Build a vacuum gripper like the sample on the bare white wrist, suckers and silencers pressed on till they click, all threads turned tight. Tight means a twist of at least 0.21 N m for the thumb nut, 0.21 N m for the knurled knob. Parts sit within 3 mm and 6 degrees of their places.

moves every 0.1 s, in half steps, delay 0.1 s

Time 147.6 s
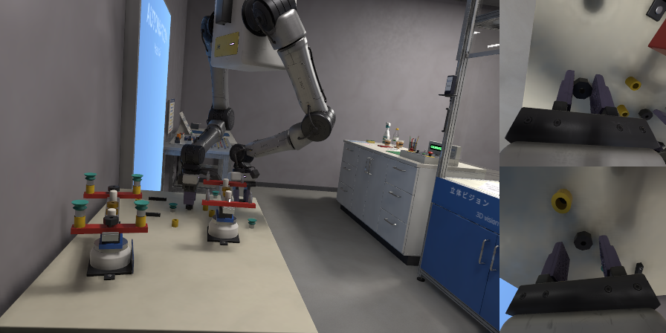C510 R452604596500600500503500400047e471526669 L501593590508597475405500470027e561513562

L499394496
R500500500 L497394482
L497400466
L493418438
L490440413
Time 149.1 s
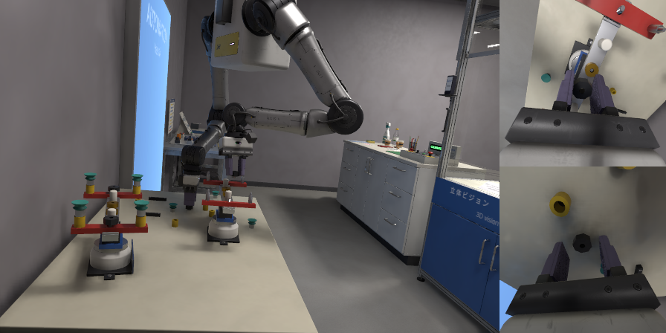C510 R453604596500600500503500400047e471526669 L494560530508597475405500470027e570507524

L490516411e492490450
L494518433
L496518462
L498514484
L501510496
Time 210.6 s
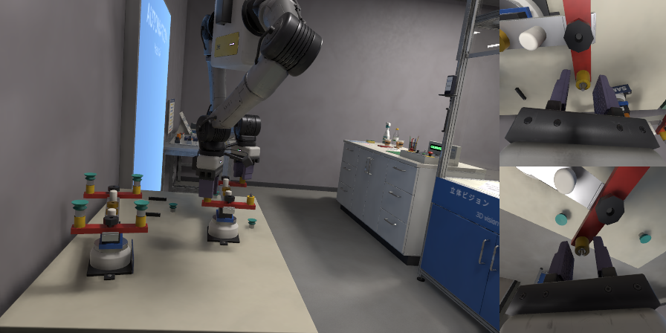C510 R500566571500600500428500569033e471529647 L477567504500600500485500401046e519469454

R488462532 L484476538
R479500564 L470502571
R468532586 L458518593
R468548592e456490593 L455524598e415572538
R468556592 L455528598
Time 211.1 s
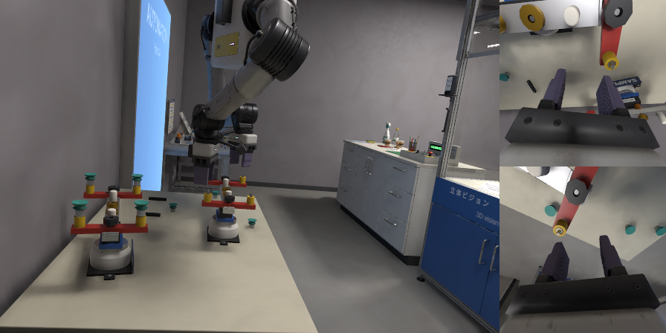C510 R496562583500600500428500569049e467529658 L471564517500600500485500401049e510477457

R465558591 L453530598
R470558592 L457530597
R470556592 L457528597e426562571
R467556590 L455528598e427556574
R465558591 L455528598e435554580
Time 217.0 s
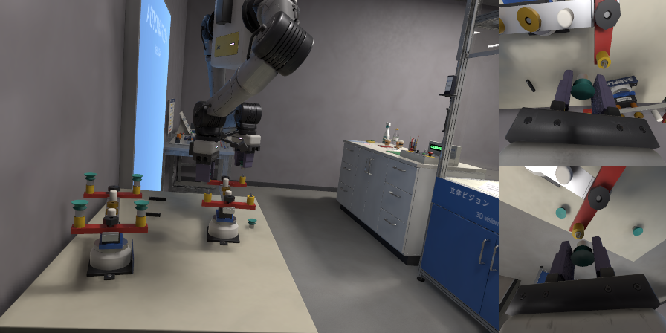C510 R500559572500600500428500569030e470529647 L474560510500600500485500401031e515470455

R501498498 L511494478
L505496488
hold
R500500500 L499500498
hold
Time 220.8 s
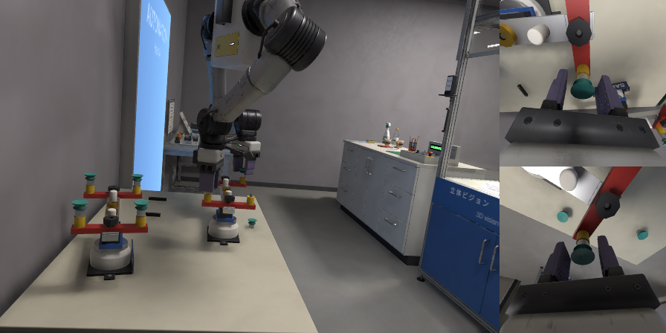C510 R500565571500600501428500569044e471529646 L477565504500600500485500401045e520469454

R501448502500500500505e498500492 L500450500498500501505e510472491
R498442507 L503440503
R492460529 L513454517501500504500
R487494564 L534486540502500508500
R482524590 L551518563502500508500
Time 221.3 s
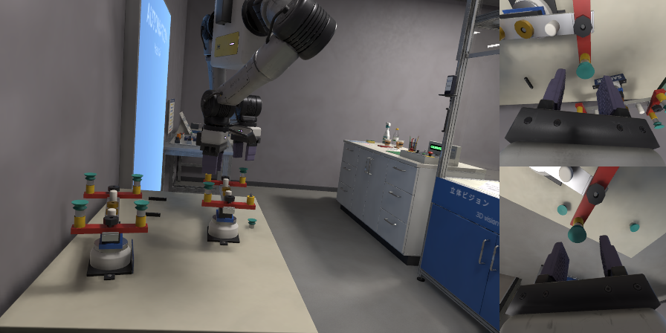C510 R499554578500600500428500569049e470529651 L481553507497600500485500401050e525464453

R479540597 L555536572502500508500
R479548595e458486601 L557544571500500508500
R479550595e453478598 L557548571500500508500
R476554594e456472595 L557550571502500508500
R478558591e462468587 L557550571502500508500
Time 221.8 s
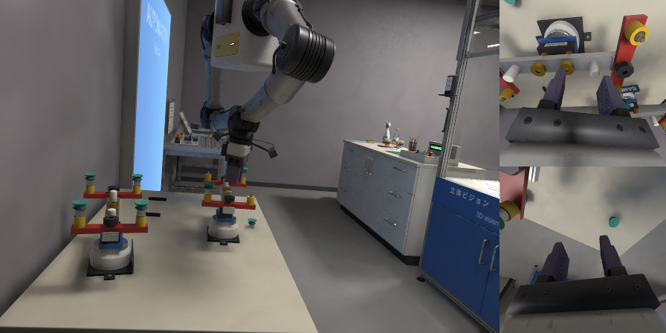C510 R493565601500600500428500569049e461526673 L495564525490599501485500401050e526475458

R482566584e465470576 L559550571502500508500
R483576573 L557548571502500508500
R487588558 L559548569500500508500e512564549
R491596542 L559548569500500508500e511562553
R493592527 L556550567502500508500
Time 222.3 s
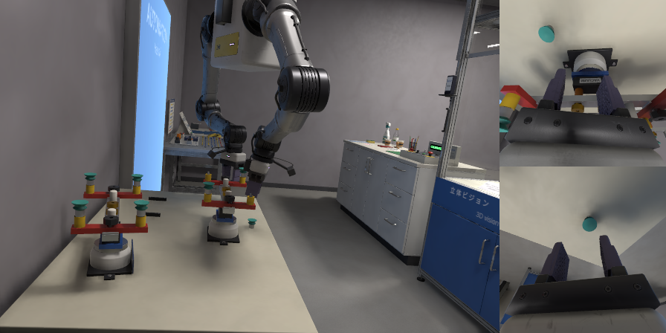C510 R489586621500600501428500569049e453519691 L511577544482598502485500401050e529493470

R497578513 L556554567502500508500
R501554504 L548560559502500506500
R500528500 L538564546502500506500e507544554
R498510499 L512562530e493536543
L485552514501502502500e483526530
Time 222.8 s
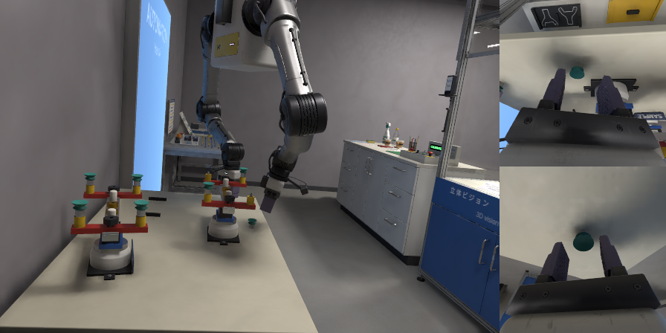C510 R488601624500600501428500569049e454520689 L523594560476597504485500401050e534508486

L464534506501500502500e476518517
L452514505
L456502506500500500500
R500500500 L473500506
L490500501
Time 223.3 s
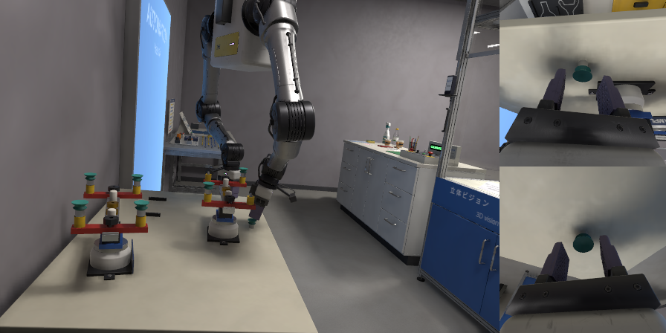C510 R488602624500600500428500569049e454520689 L513600562474597504485500401050e528513490

L498500499
hold
hold
R500514500 L496512501
R498526501 L490526501
R496528501 L488530501
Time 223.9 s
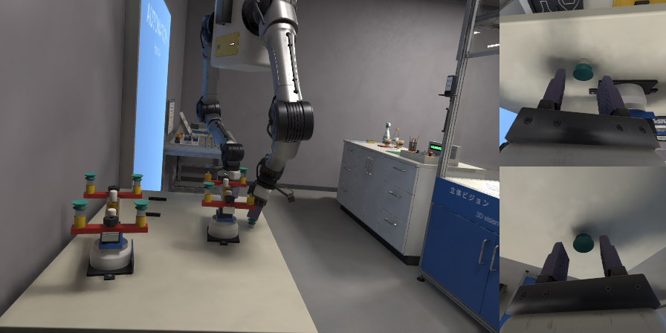C510 R488603624500600500428500569049e454520688 L512601562475597504485500401050e527513491

R498524501e495504489 L490528503
R500518500 L496520501
R500510500 L498512501
hold
R500500500
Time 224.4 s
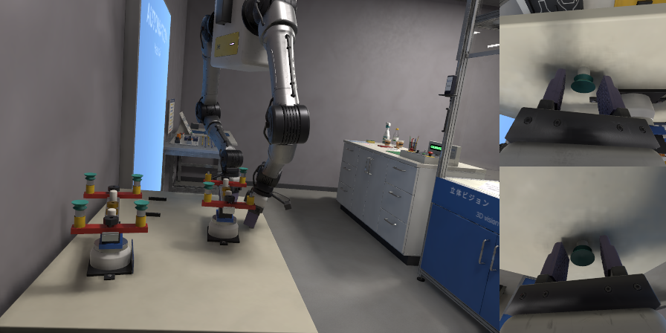C510 R488609624500600500428500569049e454521686 L510607563474597504485500401050e525515494

R500500500500500500460 L500498500500500500460
R500500500500500500460 L500500500500500500460
R500500500500500500460 L500500500500500500460
hold
R500500500500500500460
R500500500500500500464 L500500500500500500460
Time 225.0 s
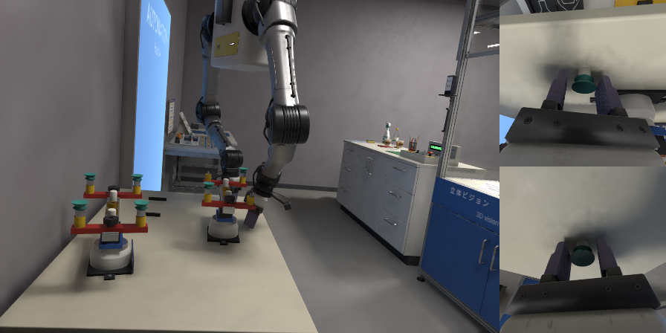C510 R488609624500600500428500569036e454521686 L510607563474597504485500401040e525515494

hold
hold
R500498500 L500498500
R499488498 L503488497
R498474492 L504474491e501490481
R492460471 L502458470e501474460
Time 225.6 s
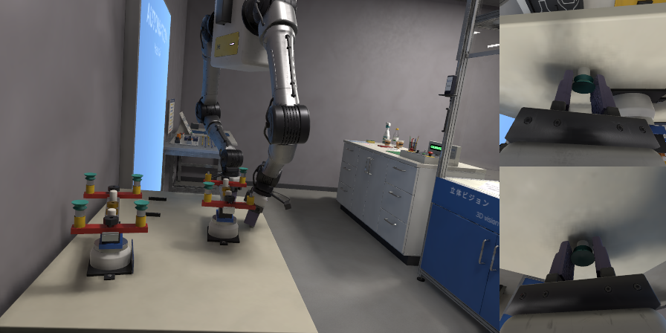C510 R488607624500600500428500569030e454521686 L511606563475597504485500401030e526515493

R483448449 L496444447e507456442
R480440429 L495434431e514442430
R478436423 L493430425e515434427
R476436422 L493428423e517426429
R476436422 L490430422e520420432
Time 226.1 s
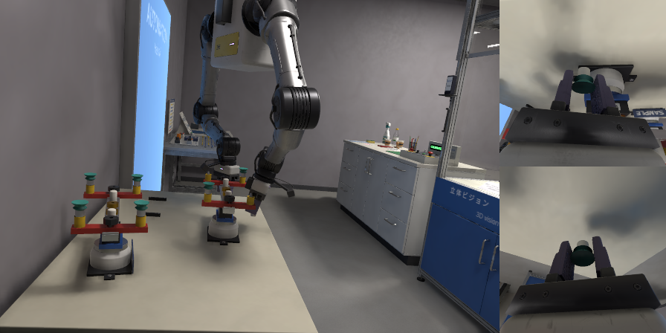C510 R484593610500600500428500569030e451523681 L510590549475597504485500401030e528502478

R476436422 L490430422e522414438
R476436422 L491430424
R475436420 L490430422
R476436422 L490430422
R476436424e490510426 L492432421
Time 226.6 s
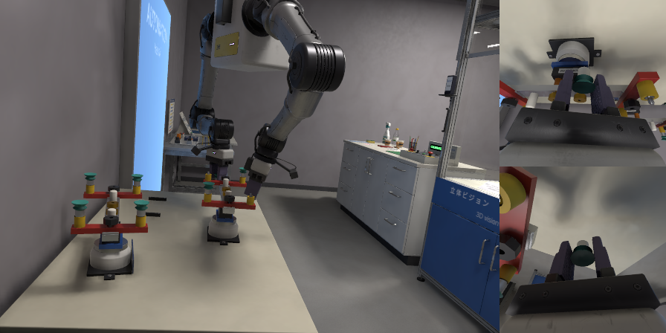C510 R477575588500600500428500569030e450528665 L507571527475597504485500401030e535478461

R477440425 L493438425
R480450437 L492452436
R488464456 L494470450
R491478474 L496490470
R494488485 L498502484
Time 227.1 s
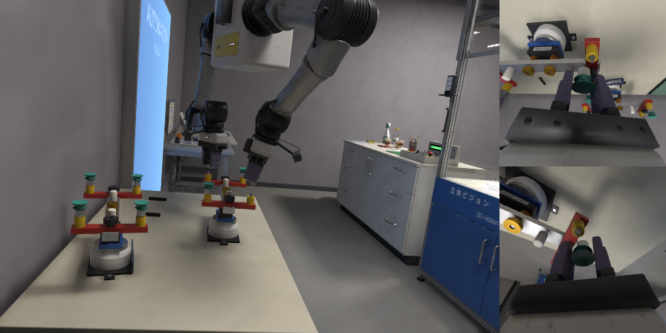C510 R471560570500600500428500570030e448529647 L506556509475597504485500401030e545454456

R498494492 L498506494
R499496496
L500502500
hold
hold
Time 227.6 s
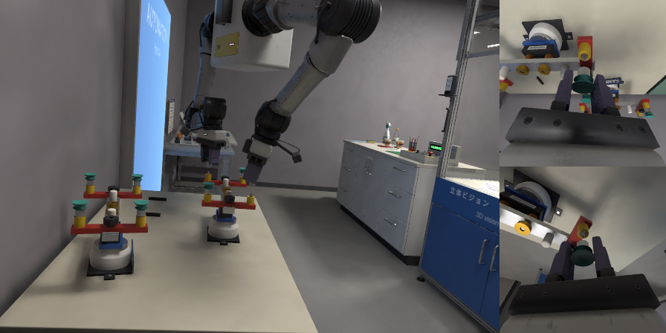C510 R471558568500600501428500569030e448529644 L505557507474597504485500401030e546453456

hold
R500512500 L501512502
R501524502 L499524502501500502500
R501524502 L498526501
R500520500 L500520500
R501516498 L500516500
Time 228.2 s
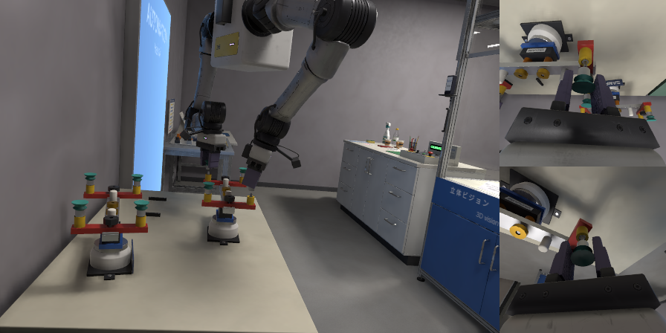C510 R471562568500600501428499569030e448529645 L505561507474596504485500401030e544457456

R500512500 L500514500
R500508500
L500502500
hold
hold
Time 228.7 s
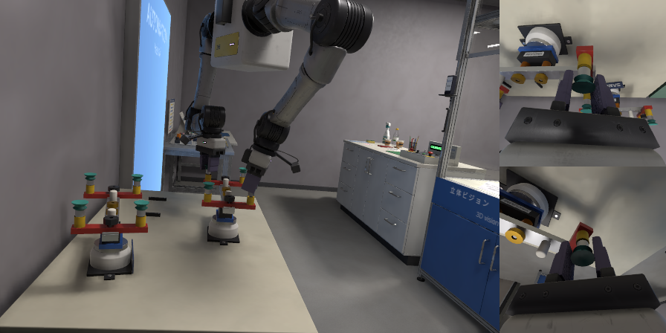C510 R471565568500600501428500569030e448529646 L505564507474596504485500401030e543459456

R500506500 L500506500
R500514500 L500514500
R501516502 L500516500
R501522502 L500522500
R501522502 L500522500
R501522502500500500500
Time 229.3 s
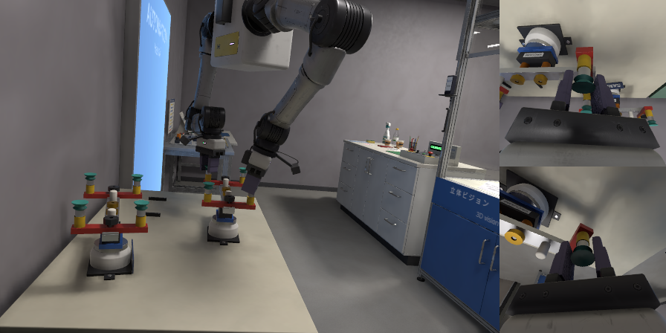C510 R470566568500600500428500569030e449529646 L505565507473596504485500401030e542459456

hold
hold
R502506501 L500508500
R502498501 L500498500
R502496501 L500496500
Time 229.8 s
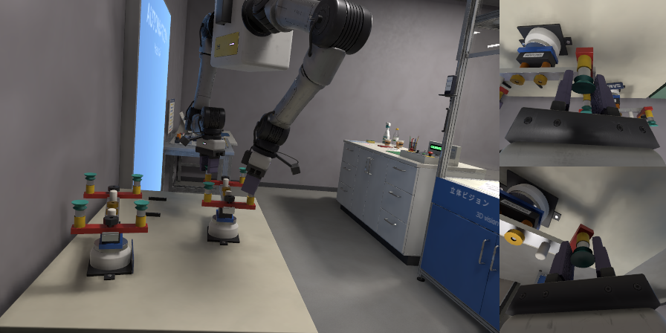C510 R470566568500600500428500569030e449530646 L505565507474596504485500401030e543460456

hold
hold
R502496501502500499514 L500496500500500500514
hold
hold
hold
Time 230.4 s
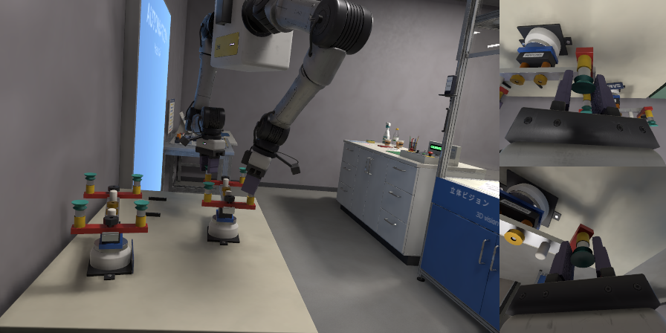C510 R471566568500600500428500569033e449529646 L505565507473596504485500401034e543459456

hold
R498500501
R500488500e491498496 L500488500
R500468500 L500468500
R497456503500500500526 L503456495500500500526
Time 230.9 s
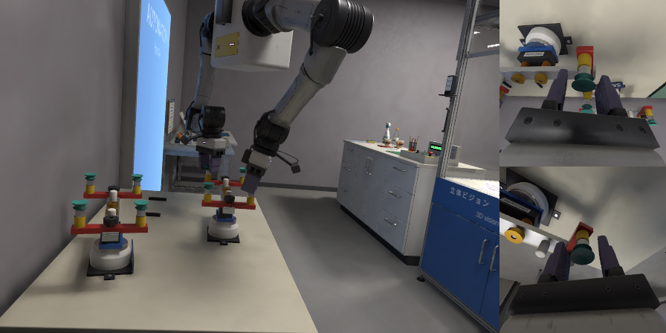C510 R471565568500600500428500569044e448529646 L505563507474596504485500401044e543458456

R493458510 L506460486
R478470533 L514470463
R460482565 L528480430
R450490587 L537490409
R449496591 L540494406
